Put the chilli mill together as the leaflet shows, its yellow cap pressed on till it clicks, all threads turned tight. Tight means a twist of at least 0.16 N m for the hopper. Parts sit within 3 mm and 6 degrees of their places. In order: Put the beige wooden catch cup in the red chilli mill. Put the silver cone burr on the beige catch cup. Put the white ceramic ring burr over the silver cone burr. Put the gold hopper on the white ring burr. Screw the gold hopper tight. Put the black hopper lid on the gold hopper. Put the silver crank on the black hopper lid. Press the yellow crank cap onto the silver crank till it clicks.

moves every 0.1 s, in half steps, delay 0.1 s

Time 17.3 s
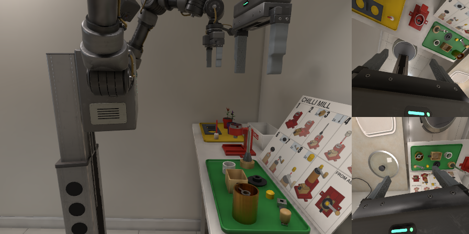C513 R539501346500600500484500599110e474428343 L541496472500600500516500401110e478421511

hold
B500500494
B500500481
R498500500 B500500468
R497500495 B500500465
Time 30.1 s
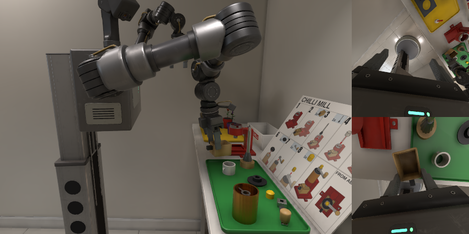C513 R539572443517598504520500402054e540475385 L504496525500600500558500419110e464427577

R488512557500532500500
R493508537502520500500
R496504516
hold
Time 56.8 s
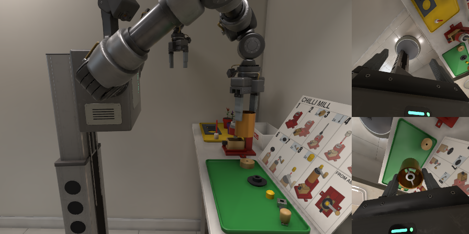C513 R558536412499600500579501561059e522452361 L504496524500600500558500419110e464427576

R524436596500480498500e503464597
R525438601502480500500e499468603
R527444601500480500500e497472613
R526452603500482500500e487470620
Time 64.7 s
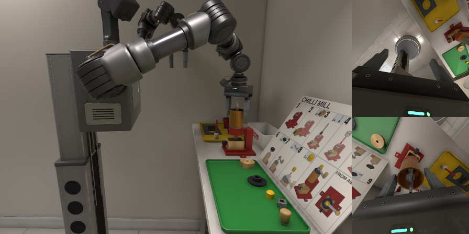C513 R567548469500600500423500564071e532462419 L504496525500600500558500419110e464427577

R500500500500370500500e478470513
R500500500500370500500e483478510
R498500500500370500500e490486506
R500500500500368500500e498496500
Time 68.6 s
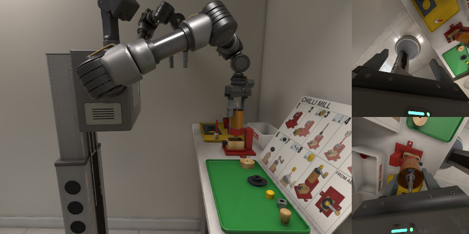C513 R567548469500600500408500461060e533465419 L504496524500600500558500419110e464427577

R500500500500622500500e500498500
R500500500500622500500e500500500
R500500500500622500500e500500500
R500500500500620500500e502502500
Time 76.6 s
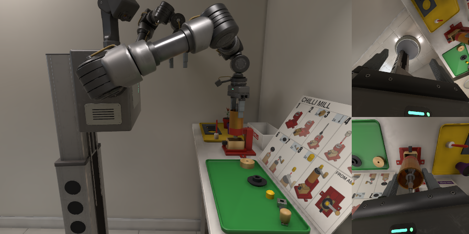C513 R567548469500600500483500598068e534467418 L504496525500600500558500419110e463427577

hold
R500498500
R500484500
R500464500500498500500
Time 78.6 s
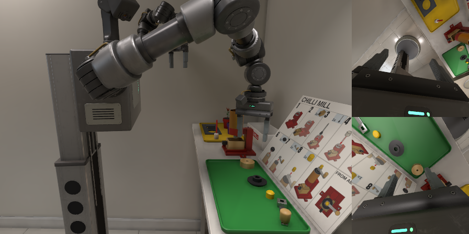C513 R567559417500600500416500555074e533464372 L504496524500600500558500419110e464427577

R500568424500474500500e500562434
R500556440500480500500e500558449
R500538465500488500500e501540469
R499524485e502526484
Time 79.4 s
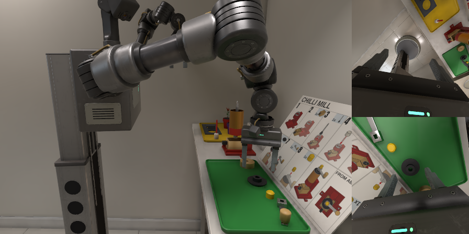C513 R567576401500600500407501536074e533479357 L504496525500600500558500419110e464427577

hold
R500512500500500500475
R500526502
R500542502
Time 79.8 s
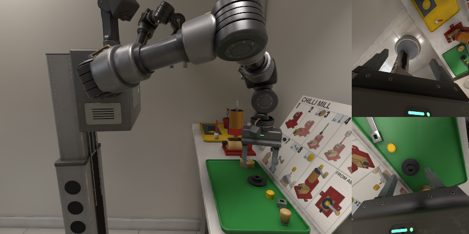C513 R567576401500600500407500536074e533479357 L504496524500600500558500419110e464427577

R500548500
R500540500
R500524500
R500510500
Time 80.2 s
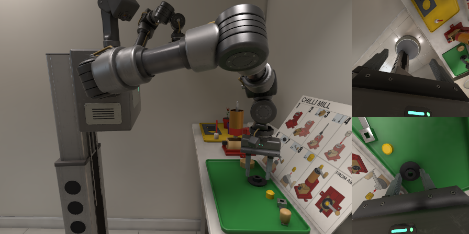C513 R567584401500600500407500536049e535485358 L504496525500600500558500419110e464427577

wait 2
R500500500
hold
R500500500500500500464
hold
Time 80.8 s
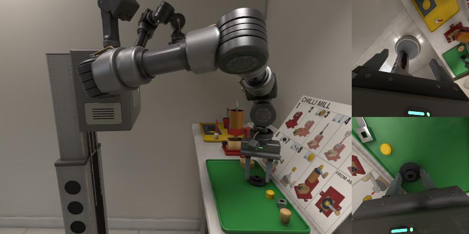C513 R567586401500600500407500536049e535486358 L504496525500600500558500419110e464427577

hold
hold
hold
hold
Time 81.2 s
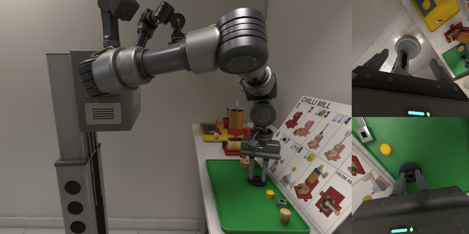C513 R567586401500600500407500536026e535486358 L504496525500600500558500419110e464427577

R500492502
R499478504500496500500
R500454518500486500500
R498432541500472500500e499448531
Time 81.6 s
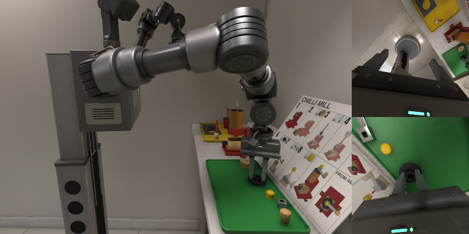C513 R567584401500600500407500536025e535485358 L504496525500600500558500419110e464427577

R496416565500458500500
R495408579500450500500
R494408583500444500500
R494410585500440500500
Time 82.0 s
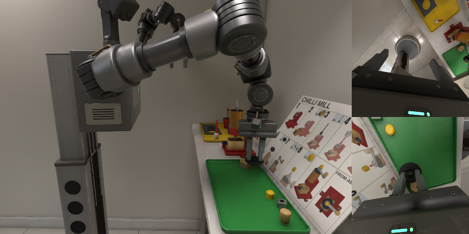C513 R566572409500600500401500517025e535474365 L504496524500600500558500419110e464427577

R494412585500438500500
R496410585500436500500e485432577
R496410585500436500500e480432580
R495410587500434500500
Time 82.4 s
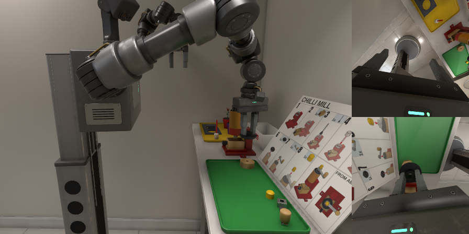C513 R565553427500600500404500473025e533462378 L504496524500600500558500419110e464427577

R493414587500436500500
R494414591500436500500
R494420593500438500500
R494430599500440500500
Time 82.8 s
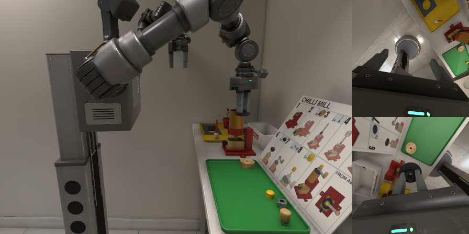C513 R565538442500600500421500439025e528451394 L504496525500600500558500419110e464427577

R494450601500446500500
R494472599500454500500
R494490583502466500500
R496498559502476500500
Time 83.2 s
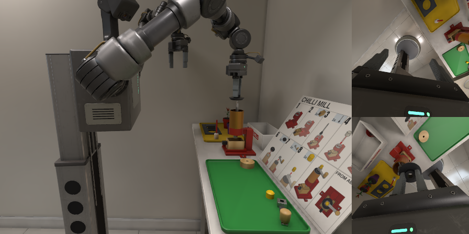C513 R564526460500600500449500414025e523446413 L504496525500600500558500419110e464427577

R498500533
R499500512500494500500
hold
hold
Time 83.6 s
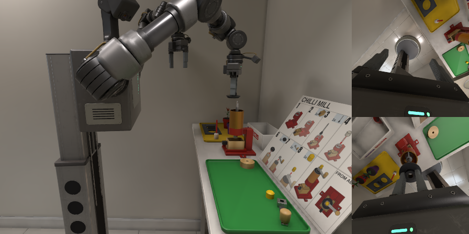C513 R563525471500600500462500408025e521447421 L504496525500600500558500419110e464427577

hold
hold
R512502495
R523506491
R525524492
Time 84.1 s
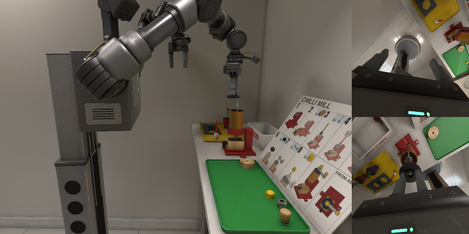C513 R563525471500600500462500407025e521447421 L504496525500600500558500419110e464427577

R520542495500500498500e516518496
R511552497
R505552497
R499546498
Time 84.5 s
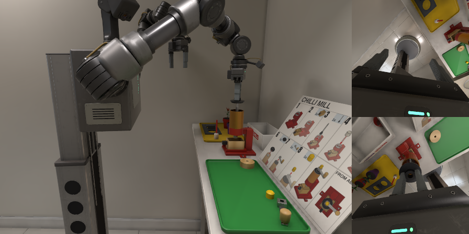C513 R567530470500600500462500407025e524450421 L504496525500600500558500419110e464427577

R498536500
R500528500
R500520500
R500512500
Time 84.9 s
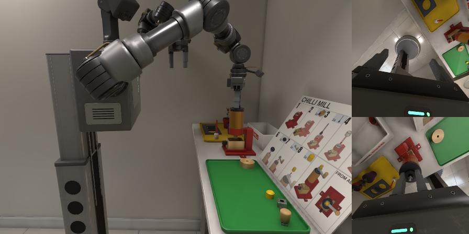C513 R567539470500600500462500407025e527454420 L504496525500600500558500419110e464427577

hold
hold
R500502500500500500519
hold
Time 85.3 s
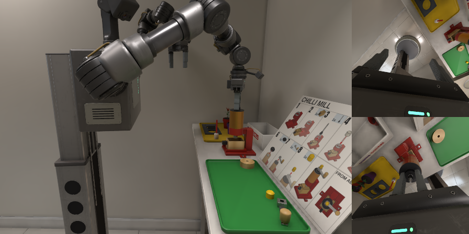C513 R567541470500600500462500407025e527455420 L504496525500600500558500419110e464427577

hold
hold
R498490500
R498476500
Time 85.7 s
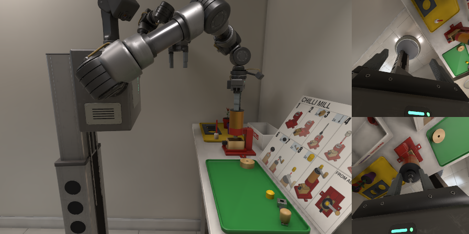C513 R567541470500600500462500407044e527455420 L504496525500600500558500419110e464427577

R500452492
R501426478
R504418450
R504430418
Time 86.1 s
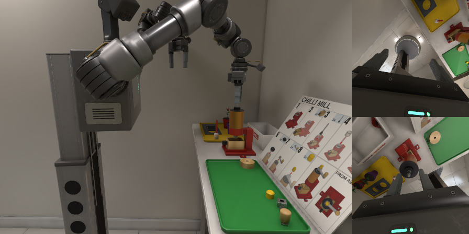C513 R568531467500600500462500407044e525451419 L504496525500600500558500419110e464427577

R503458394
R506486382
R509512381e500488399
R508534385e503500402
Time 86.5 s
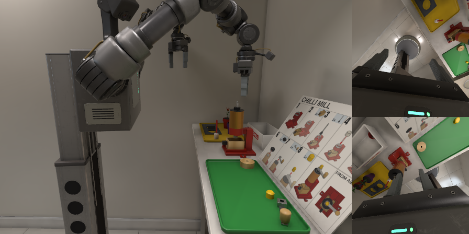C513 R568524448501600500462501407044e522443404 L504496525500600500558500419110e464427577

R506548392e508514407
R505558394e519534404
R504564398e521546404
R506570399e523558405
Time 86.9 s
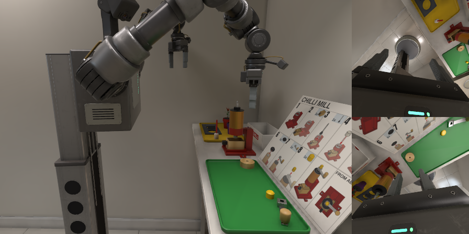C513 R569533427500600500462501407044e524445386 L504496525500600500558500419110e464427577

R506570401e515554413
R505570402e510552418
R505568402e506558417
R505570402e503560422
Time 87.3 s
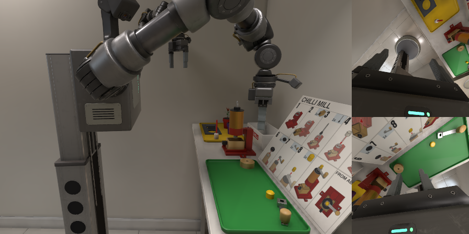C513 R570546408500600500462500407044e527456368 L504496524500600500558500419110e464427577

R506570399
R506572399e492556430
R505570402500498500500e492562432
R505570404
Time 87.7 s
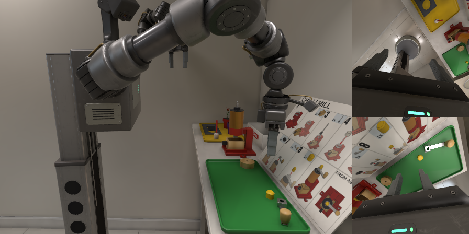C513 R571560389500600500462500407044e527467354 L504496524500600500558500419110e464427577

R504564415
R504556427e489552454
R502542451e494546468
R502526474e496526483
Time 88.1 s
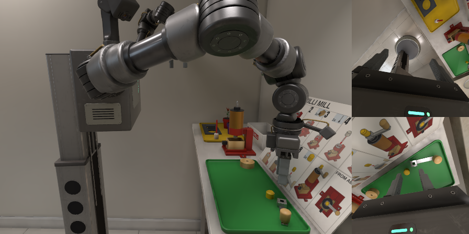C513 R572572374500600501463501407044e525477344 L504496524500600500558500419110e464427577

R500516490e501512496
hold
hold
hold
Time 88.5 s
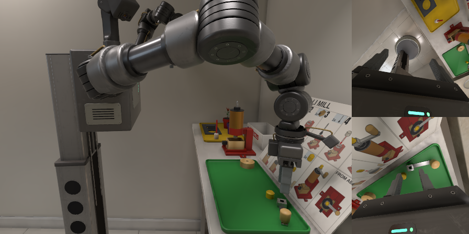C513 R572575371500600500463500407044e524481341 L504496525500600500558500419110e464427577

hold
R500514500
R500528500
R500546502
R501552502
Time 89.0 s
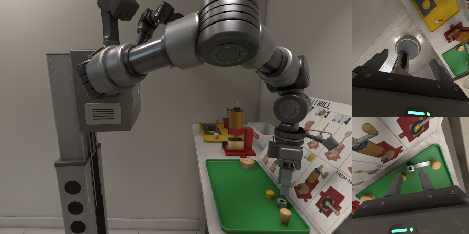C513 R572577371500600500463500407044e525483341 L504496525500600500558500419110e464427577

R500544500e507538498
R500528500e503534495
R498512500e501518496
hold
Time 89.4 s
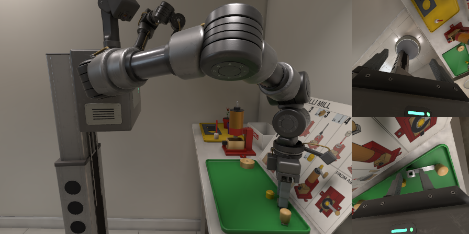C513 R572585372500600500463500407044e526489341 L504496525500600500558500419110e464427577

hold
hold
hold
R500500500500500500465
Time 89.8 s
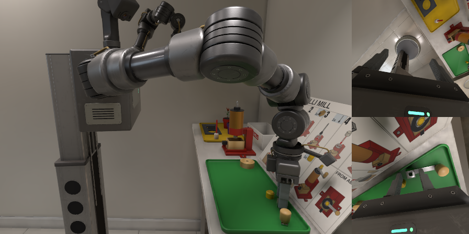C513 R572586372500600500463500407044e526490341 L504496525500600500558500419110e464427577

hold
hold
hold
hold
hold
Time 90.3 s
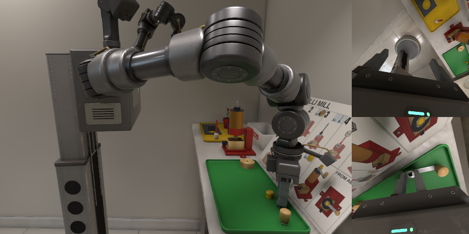C513 R572586372500600500463500407022e526490341 L504496525500600500558500419110e464427577

R500492500
R499478504
R499456522500498500500
R496438550500494500500
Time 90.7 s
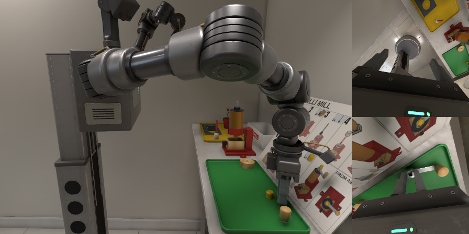C513 R572583372500600500463500407022e526489341 L504496524500600500558500419110e464427577

R494426577500492500500
R490424590500490500500
R489424596500490500500
R489426596500490500500e517442564
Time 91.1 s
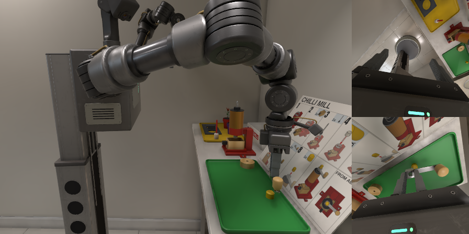C513 R571572384500600501467501406022e528482346 L504496524500600500558500419110e464427577

R490426599500490502500e513430573
R491426597500488502500e511434575
R490426599500488500500e508440576
R491428597500488500500e501436579
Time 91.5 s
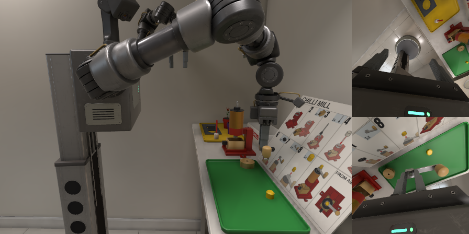C513 R569556404500600500475500403022e530470359 L504496525500600500558500419110e464427576

R490428599500488500500e496434583
R489428596500488500500
R490428599500488500500
R490430599500488500500e487450587
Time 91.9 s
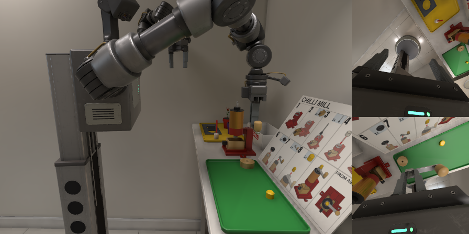C513 R568542423500600500482500402022e530458374 L504496525500600500558500419110e464427577

R489434602500488500500e481446596
R491438605500490500500e478452600
R489448611500490500500e481470602
R489460613500490500500e484486605
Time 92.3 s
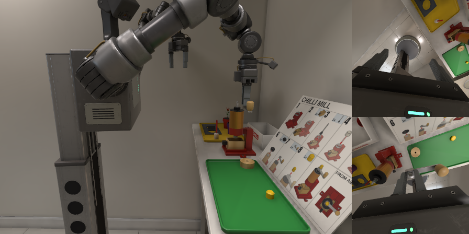C513 R566530442500600500490500401022e527449391 L504496525500600500558500419110e464427577

R489476611500490500500e485496603
R491488605502492500500
R491498586502494500500
R493500562500496500500
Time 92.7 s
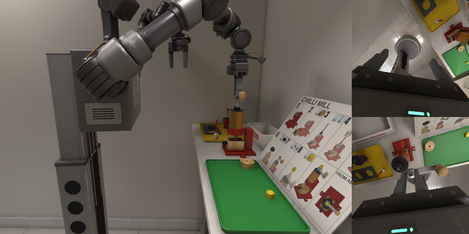C513 R564526463500600500496500400022e525448411 L504496525500600500558500419110e464427577

R496500534500496500500
hold
hold
hold
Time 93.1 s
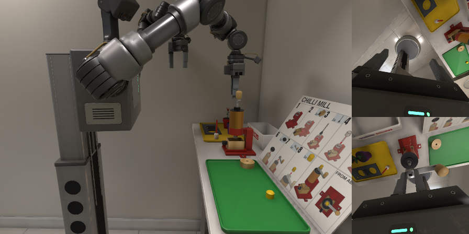C513 R563526470500600500498500400022e523449420 L504496525500600500558500419110e464427577

hold
hold
R512504501
R523508499
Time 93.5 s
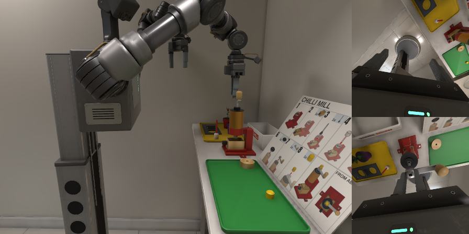C513 R564526469500600500498500400022e523449420 L504496525500600500558500419110e464427577

R525522500500502500500
R516534500
R506538499
R500532498
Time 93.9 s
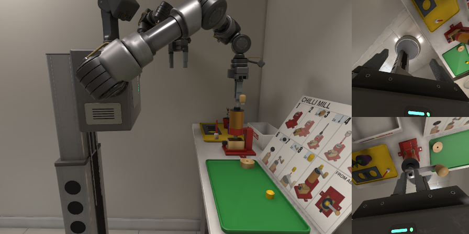C513 R567531470499600500497500400022e525452422 L504496525500600500558500419110e464427577

R500522498500500498500
R500518500
R500512500
hold
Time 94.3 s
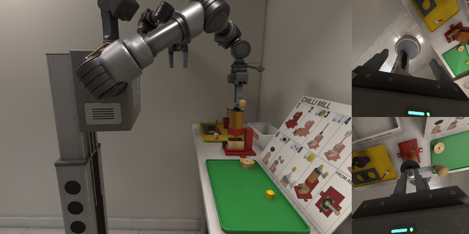C513 R567535469500600500497500400022e527455420 L504496525500600500558500419110e464427577

hold
hold
R500500500500500500522
hold
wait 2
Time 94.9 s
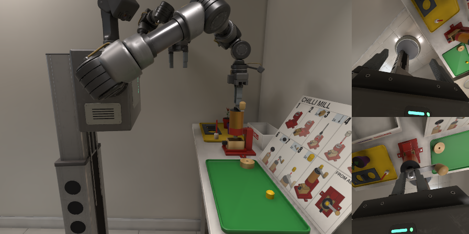C513 R567535469500600500497500400034e527455420 L504496525500600500558500419110e464427577

hold
hold
R500492500
R500476500
R507452489500502500500
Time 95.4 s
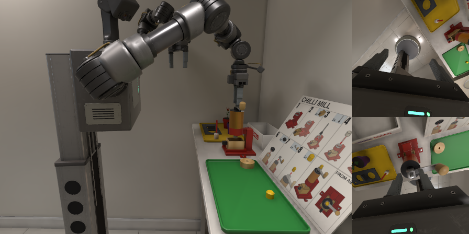C513 R567535470500600500497500400044e527455420 L504496525500600500558500419110e464427577

R517430471500506500500
R534434445500508500500
R553458418500510500500
R558494399500510500500
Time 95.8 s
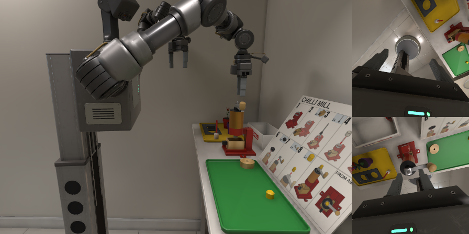C513 R571524465501600500494500400044e524450419 L504496525500600500558500419110e464427577

R550522389500510500500
R530544386500510502500
R513556388498512500500
R498564392498512500500e518518391
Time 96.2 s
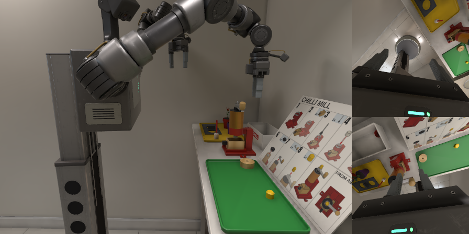C513 R580526445500600500487500401044e528451406 L504496525500600500558500419110e464427577

R488570398500512500500e513522390
R483574401500512500500
R481576403500512500500
R479578402500512500500
